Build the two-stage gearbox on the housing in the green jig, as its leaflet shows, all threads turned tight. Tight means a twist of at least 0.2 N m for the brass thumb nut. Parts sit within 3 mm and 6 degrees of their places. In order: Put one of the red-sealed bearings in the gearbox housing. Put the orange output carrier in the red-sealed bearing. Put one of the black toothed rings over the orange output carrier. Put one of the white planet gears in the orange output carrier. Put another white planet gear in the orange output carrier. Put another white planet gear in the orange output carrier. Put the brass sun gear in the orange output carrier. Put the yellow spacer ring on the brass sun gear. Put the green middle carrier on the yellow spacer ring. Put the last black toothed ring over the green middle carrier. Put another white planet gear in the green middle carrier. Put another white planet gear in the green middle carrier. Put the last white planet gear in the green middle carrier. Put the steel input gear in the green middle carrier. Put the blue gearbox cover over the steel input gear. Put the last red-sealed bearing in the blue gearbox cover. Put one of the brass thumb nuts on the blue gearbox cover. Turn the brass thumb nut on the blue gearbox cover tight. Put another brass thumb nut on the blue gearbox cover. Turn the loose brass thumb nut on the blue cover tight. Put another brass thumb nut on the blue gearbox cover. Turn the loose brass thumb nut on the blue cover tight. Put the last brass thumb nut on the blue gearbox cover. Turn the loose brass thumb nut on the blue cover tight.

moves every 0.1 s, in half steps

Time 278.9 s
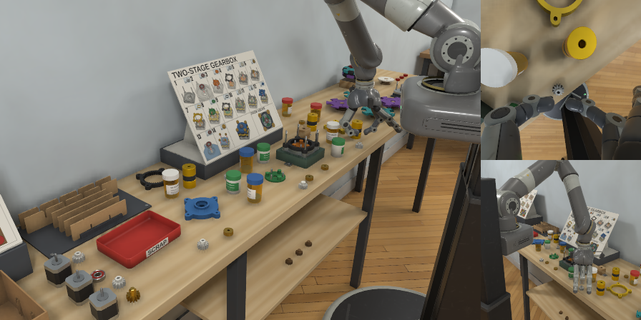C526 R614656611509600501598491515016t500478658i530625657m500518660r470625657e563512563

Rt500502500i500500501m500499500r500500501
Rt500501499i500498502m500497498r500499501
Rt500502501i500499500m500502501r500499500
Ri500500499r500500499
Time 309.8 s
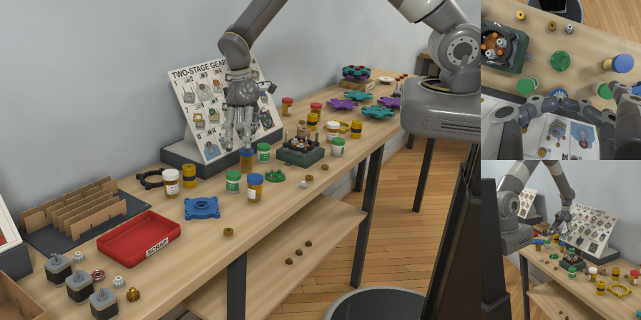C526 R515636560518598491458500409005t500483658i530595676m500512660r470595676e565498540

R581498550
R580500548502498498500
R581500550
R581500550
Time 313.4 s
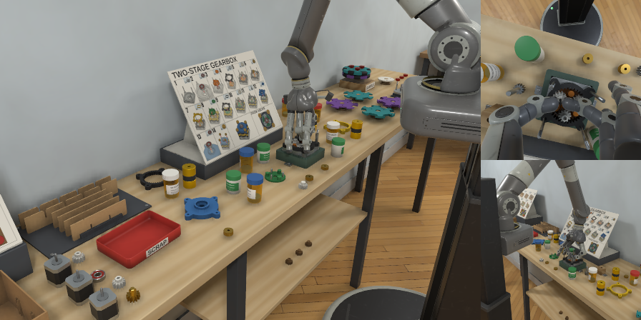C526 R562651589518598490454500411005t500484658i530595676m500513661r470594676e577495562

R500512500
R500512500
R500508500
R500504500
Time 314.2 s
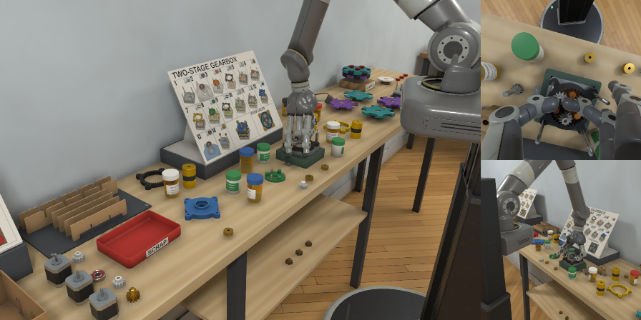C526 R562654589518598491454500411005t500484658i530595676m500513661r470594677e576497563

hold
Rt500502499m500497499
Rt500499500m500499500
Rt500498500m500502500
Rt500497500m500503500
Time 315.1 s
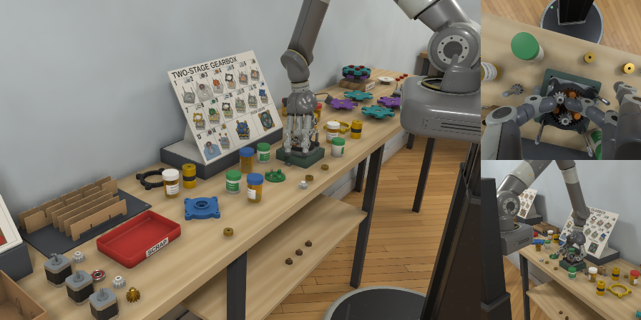C526 R562654589518598491454500411013t500480658i530606671m500517661r470606670e576497563

Ri500515489r500516489
Ri500512491r500510492
Ri500508494r500505495
Rr500503497
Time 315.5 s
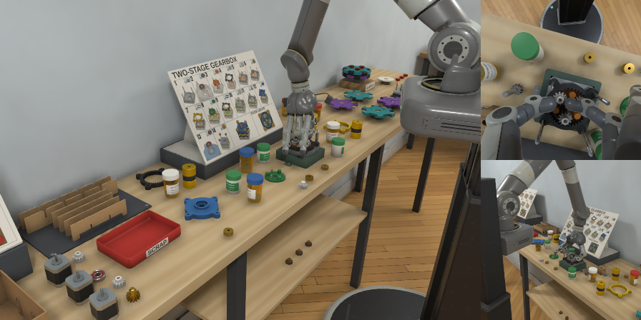C526 R562654589518598491454500411013t500480658i530622659m500517660r470622660e576497563

Ri500501499r500504496
R500490500500500502500t500501500i500501499m500499500r500503497
R502470500503500506500r500503497
R502444500506500509500
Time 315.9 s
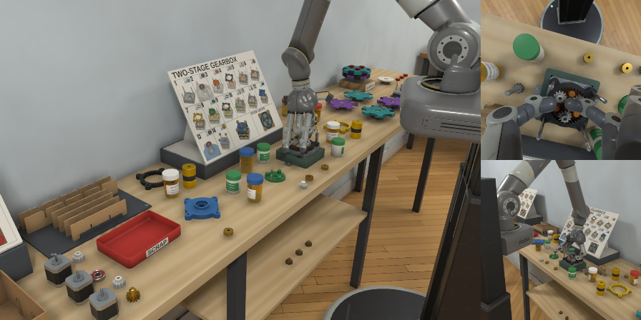C526 R562651589516598491454500411012t500481658i530623659m500517660r470620662e578494562

R504422497506500513500r500503497
R502414498507500515500r500503497
R504414499509500515500r500503497
R502426500506500513500r500507494
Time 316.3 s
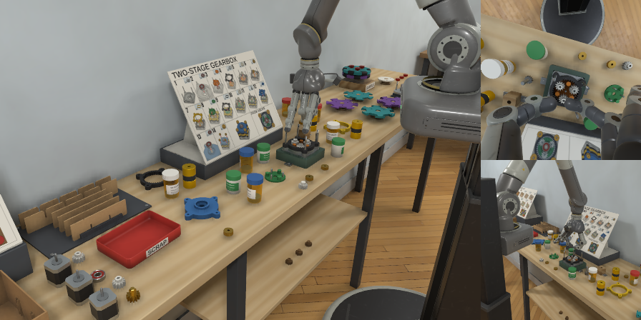C526 R562635589507600497454500411012t500481658i530623659m500516660r470618663e594479554

R502446500504500509500
R500468500503500506500r500507493
Rr500503497
R500498500r500502498
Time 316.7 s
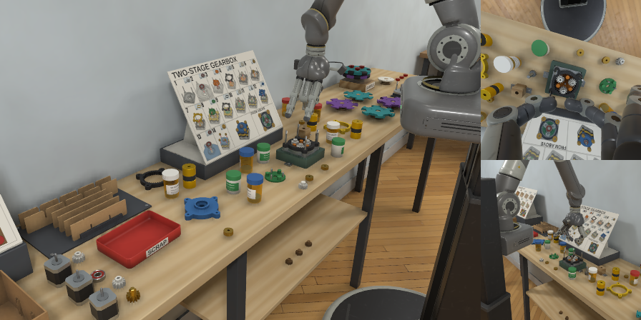C526 R562625589500600500454500411012t500481658i530623659m500516660r470622659e601474549

Rr500502498
Rr500504496
B500500503
B500500512
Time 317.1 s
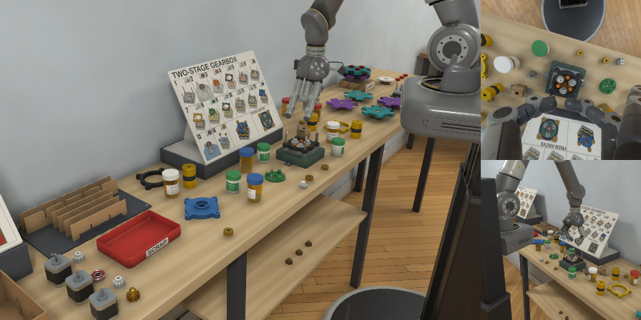C526 R562625589500600500454500411012t500481658i530623659m500516660r470622660e601474549

B500500525
R500500498 B500500538
B500500549
R500500498 B500500558
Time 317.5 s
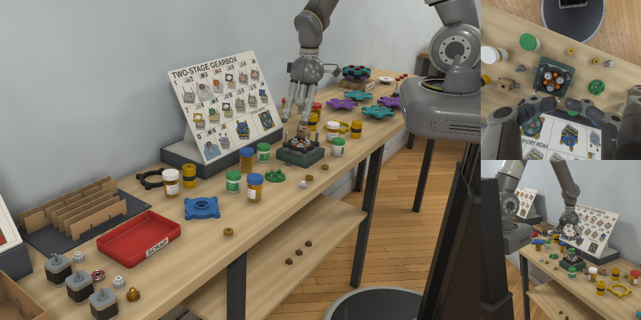C526 R555625579500600500465500406012t500481658i530623659m500516660r470622660e598474544

R500500498 B500500566
B500500571
B500500574
B500500574
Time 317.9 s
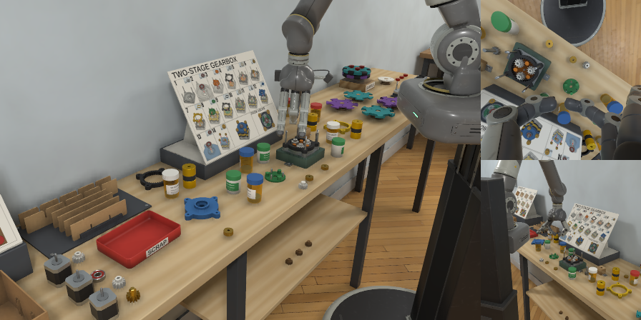C526 R544625556500600500485500401012t500481658i530623659m500516660r470622660e594474531

B500500572
B500500568
B500500562
B500500553
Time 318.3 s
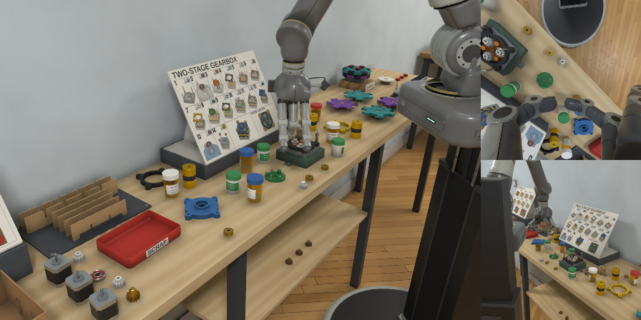C526 R539625535500600500504500400012t500481658i530623659m500516660r470622660e592474519

B500500543
B500500531
B500500519
R498500502 B502500507
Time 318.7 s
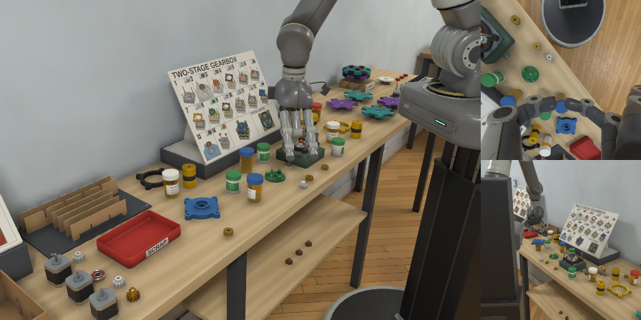C526 R538625521500600500516500401012t500481658i530623659m500516660r470622660e593474513

B513500500
R498500502 B528500499
B539500499
B541500499
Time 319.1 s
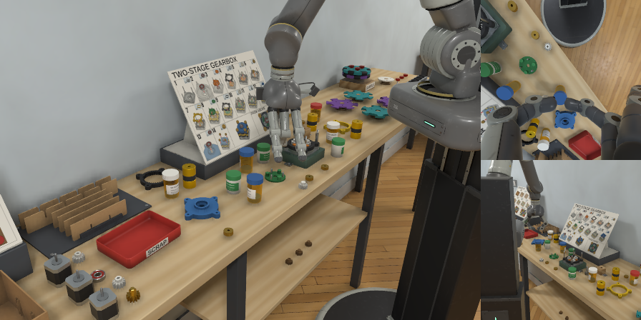C526 R530624519500600500517500401012t500481658i530623659m500516660r470622660e583474510

B533500500
B518500500
B505500495
B499500483
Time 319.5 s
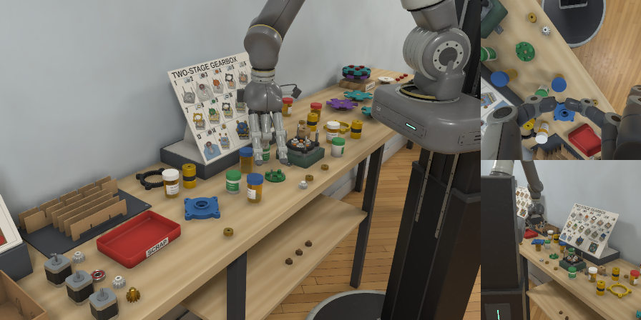C526 R518625516500600500516500401012t500481658i530623659m500516660r470622660e574474507

B499500467
B500500453
R498502502 B500500442
B500500435
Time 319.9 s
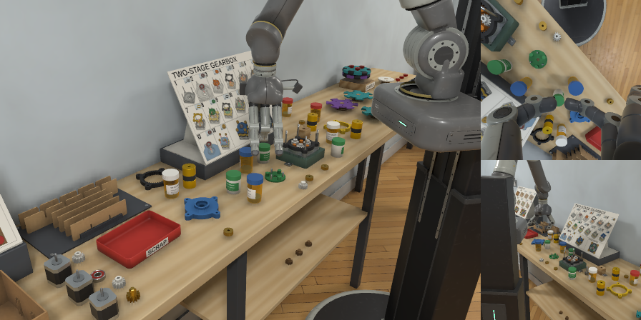C526 R520625531500600500503500400012t500481658i530623659m500516660r470622660e574474515

B500500431
B500500431
B500500434
B500500442
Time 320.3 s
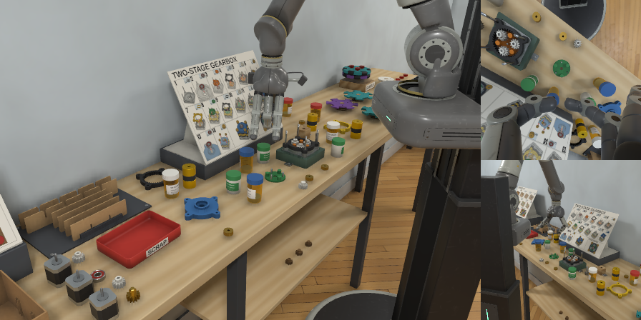C526 R527625555500600500482500402012t500481658i530623659m500516660r470622660e576474528

B500500453
B500500466
B500500480
R500498498
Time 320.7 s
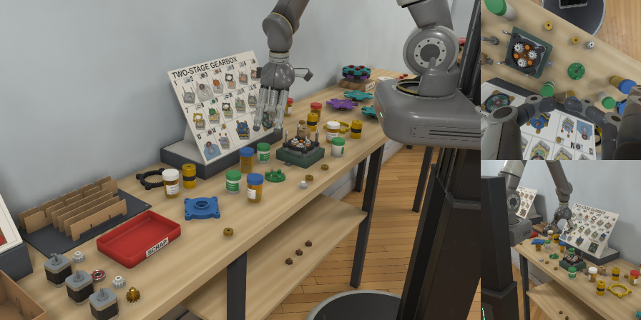C526 R532625566500600500471500404012t500481658i530623659m500516660r470622660e578474534

hold
R500500498
hold
hold
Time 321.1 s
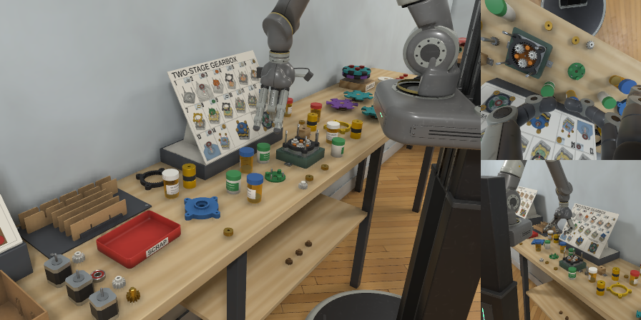C526 R532625566500600500471500404012t500481658i530623659m500516660r470622660e578474534

hold
hold
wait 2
R488504480500498500500
R476508456498496500500
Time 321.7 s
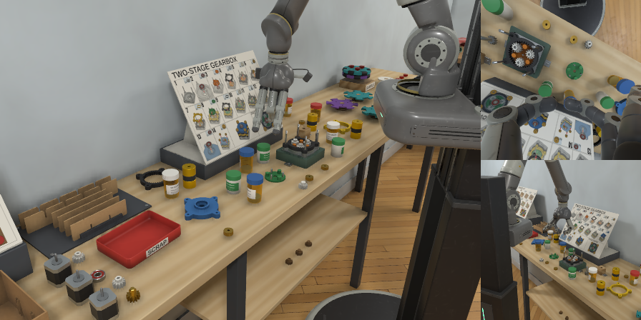C526 R530625563500600500472500404012t500481658i530623659m500516660r470622660e577474533

R461514432498492502500
R451518413498490502500
R447520402498490502500
R442520397499488504500
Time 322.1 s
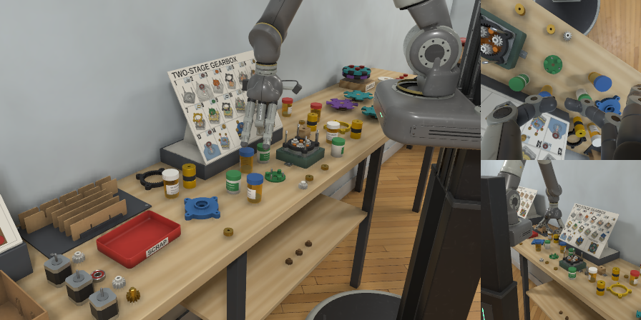C526 R519629543499600499479499402012t500481658i530623659m500516660r470622660e571476528

R442520395499488504500
R441520393496488503500
R441520393496488503500
R442520395497490505500e461526452
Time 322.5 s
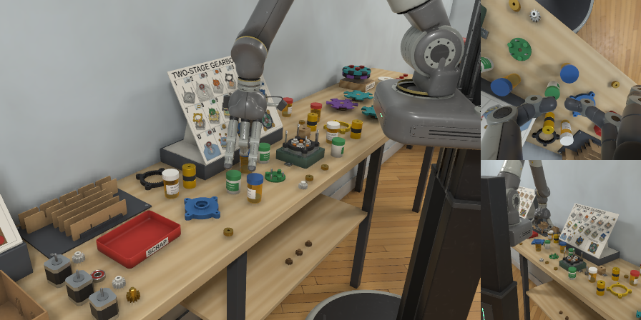C526 R506634520497600497488497401012t500481658i530623659m500516660r470622660e562481519

R442520395497488505500
R442520395497488505500
R440522395497488505500
R440522395499488504500
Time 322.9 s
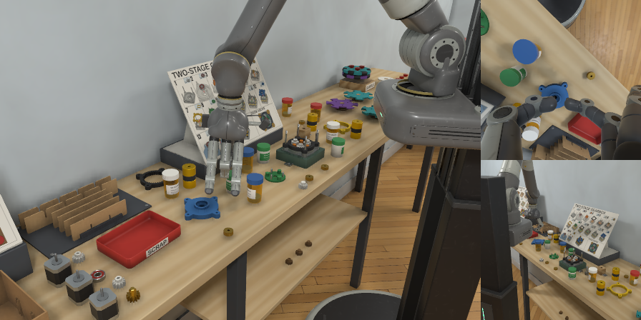C526 R493639496495600495497495400012t500481658i530623659m500516660r470622660e554487508

R442520395499490504500
R444520394497490505500
R442520395497488505500e472544446
R440520395499488504500e473550442
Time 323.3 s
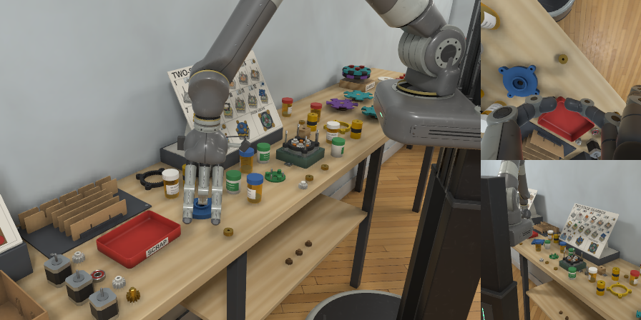C526 R482643475494600494504494400012t500481658i530623659m500516660r470622660e547497495

R440520395499488504500e474552446
R442520397497488505500e474556450
R442520397497488505500
R440522395497488507500
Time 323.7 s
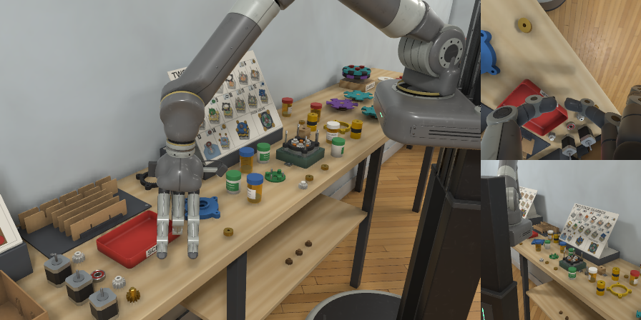C526 R469647452492599492513493401012t500481658i530623659m500516660r470622660e541510483

R440522395497488507500
R442520397499490504500
R446518404499490504500
R452516415497490507500
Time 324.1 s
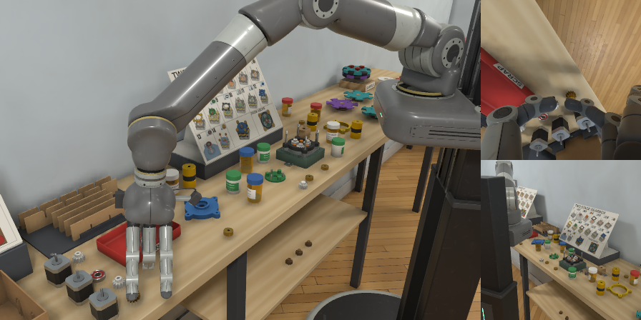C526 R455653426490599491523494403012t500481658i530623659m500516660r470622660e536529472

R462512436497492505500
R474508456499496504500
R486504478
hold
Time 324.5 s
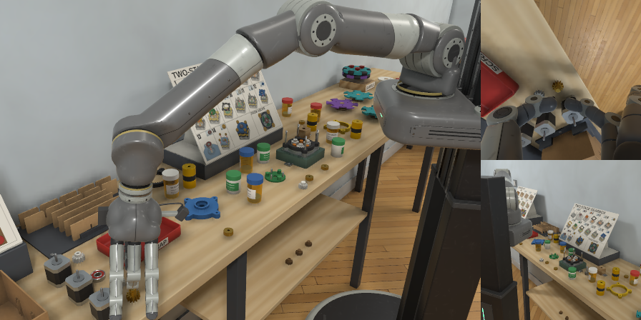C526 R451654418489599490525494403012t500481658i530623659m500516660r470622660e535541468

hold
hold
hold
hold
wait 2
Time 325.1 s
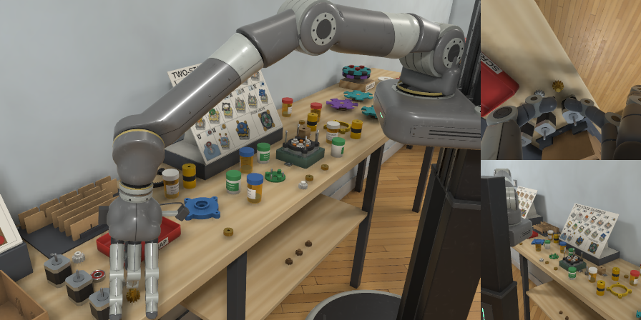C526 R451654418488599490525493404012t500481658i530623659m500516660r470622660e535541468

hold
hold
R498514502
R498528502
R498534502
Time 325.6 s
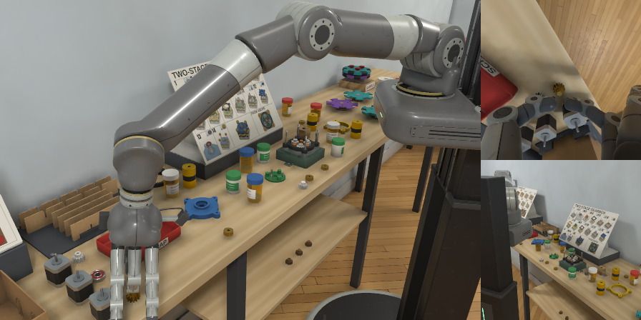C526 R450658418488599490525493404012t500481658i530623659m500516660r470622660e535543468

R498530500
R500524500
R500516500
hold
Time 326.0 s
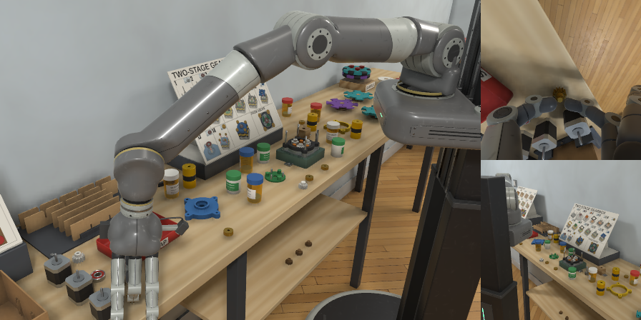C526 R450663418488599490525493404012t500481658i530623659m500516660r470622660e534548468

hold
R500500500
hold
R500500500
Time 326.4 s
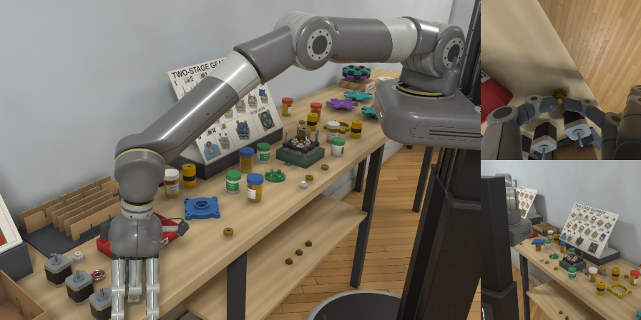C526 R450663418488599490525493404012t500481658i530623659m500516660r470622660e534548468

hold
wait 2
Rt500505500m500495500r500503497
hold
Rt500505500m500495500
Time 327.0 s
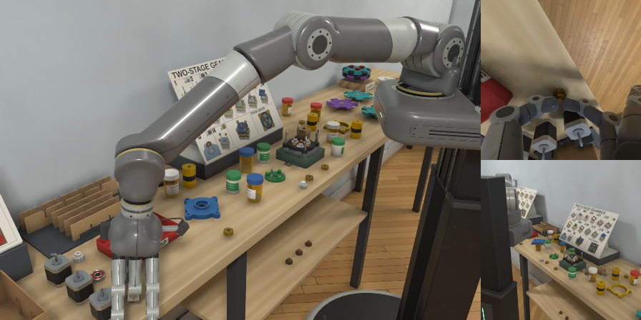C526 R450663418488599490525493404004t500485658i530623659m500512660r470621660e534548468

Rt500504500m500495500
Rt500499500m500499500
Rt500501498i500501499m500496497r500503497
Rt500502497i500498502m500494495r500499500
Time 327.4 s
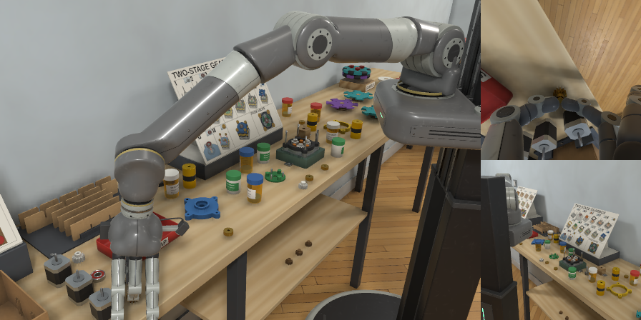C526 R450663418488599490525493404003t500485658i530623659m500511661r470621661e534548468

Rt500504497i500493506m500492495r500495504
R500498500i500491507m500493496r500493505
R500494500i500491507r500495504
R500490500i500493505r500497502
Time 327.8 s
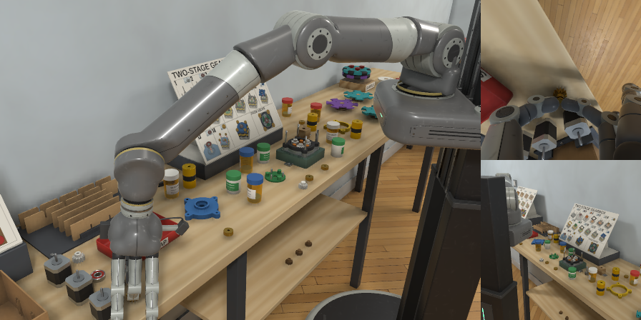C526 R450662418488599490525493404003t500485658i530613667m500511660r470609670e534547468

R500488500t500505497i500493504m500492496r500499500
R500490502
Ri500494503r500496502
R500498500i500492504r500493504
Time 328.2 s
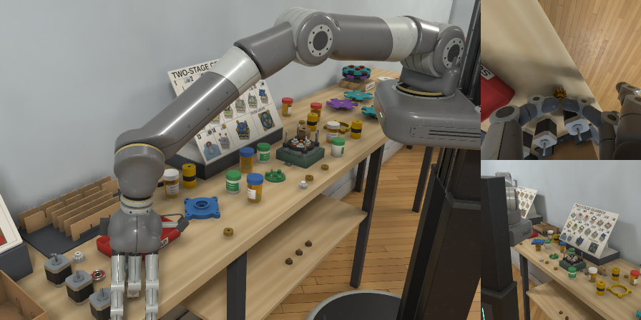C526 R450661418488599490525493404003t500485658i530605671m500511660r470606671e534546468

Ri500492505r500492504
Ri500492504r500494503
R500486500r500495502
R500462502i500498501r500495502
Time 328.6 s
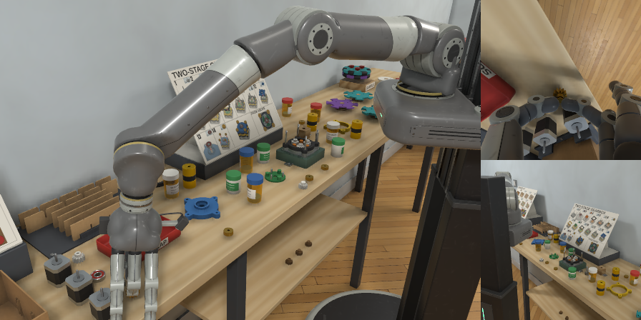C526 R450659418488599490525493404003t500485658i530596676m500511660r470598675e534545468

R505436507500502500500i500498500
R511420516500506498500
R520416531499512496500
R532426551499522494500e528406517
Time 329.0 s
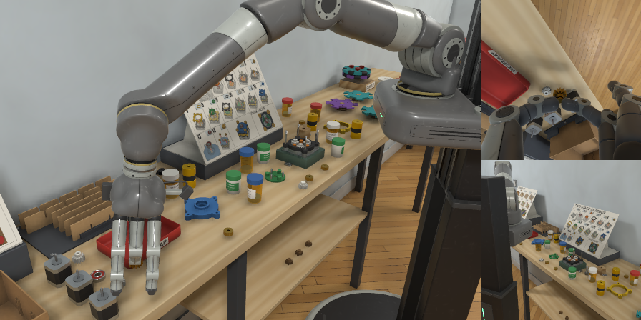C526 R453642423488599490519492402003t500485658i530594676m500511660r470595676e537529471

R541444568499528494500
R549466578501534494500
R553486586501536492500
R553496588501538492500
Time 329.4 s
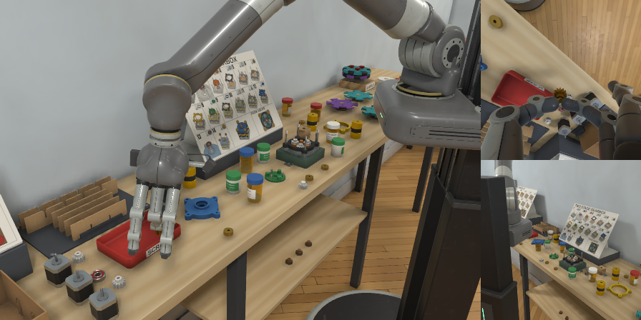C526 R464636441490599492493491401003t500485658i530594676m500511660r470595676e544511476

R553500588501538492500
R555500585501536494500
R555500585503536493500
R555498585503536493500
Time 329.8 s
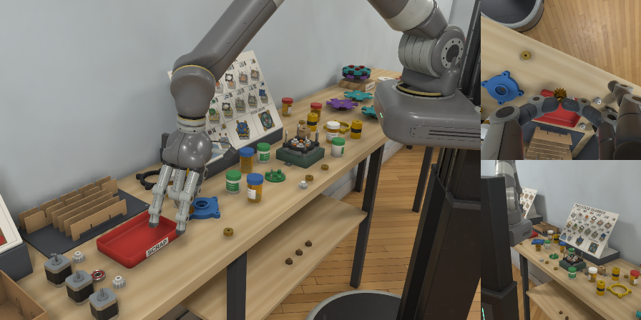C526 R476636460492600495464492407003t500485658i530594676m500511660r470595676e549500482

R555498585501536494500
R555500585501538494500
R553500586503538493500e521472514
R552500584503536495500e521474512
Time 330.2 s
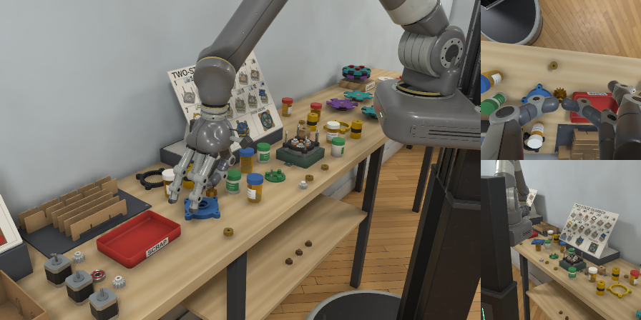C526 R488636479495600497439495421003t500485658i530594676m500511660r470595676e554492488

R554500584503536495500e520476519
R555500587503536495500e518478521
R555500585501536496500e516480521
R554500584501538496500e514482522
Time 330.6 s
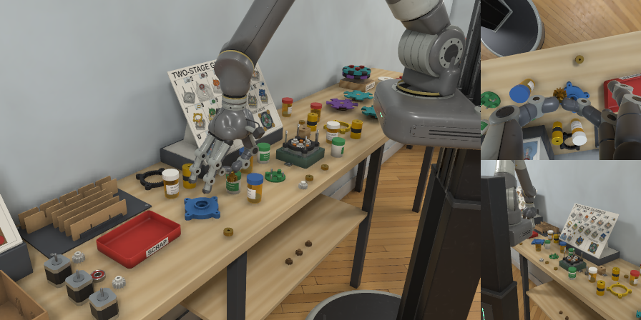C526 R500636498497600499419497442003t500485658i530594676m500511660r470595676e559486493

R552500584503538495500e512484522
R555500585503536495500
R553500586504536497500
R555500585506536497500
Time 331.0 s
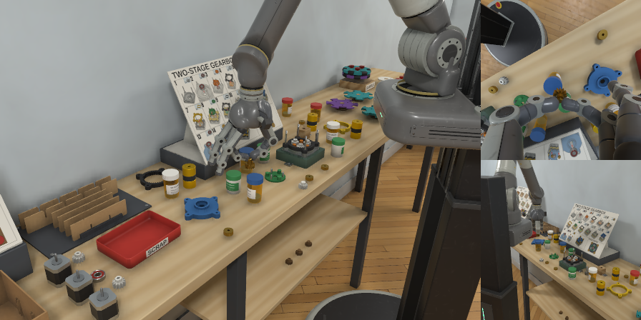C526 R512636517499600502406500467003t500485658i530594676m500511660r470595676e561483499

R555498585506536497500
R554500584504538497500
R554500584504538497500
R553500586506536497500
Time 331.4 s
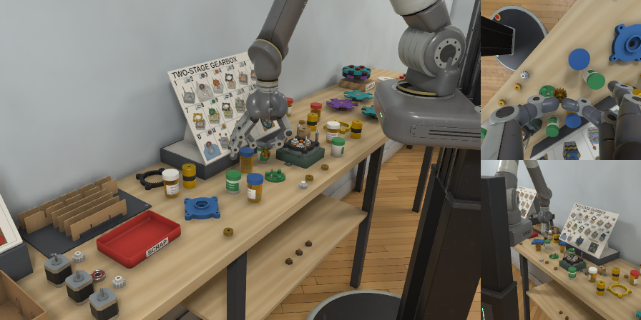C526 R524636536502600505400502496003t500485658i530594676m500511660r470595676e563481505

R553500586506536499500
R555500585506536499500
R555500585504536499500e497502525
R554500584504538499500e495504525
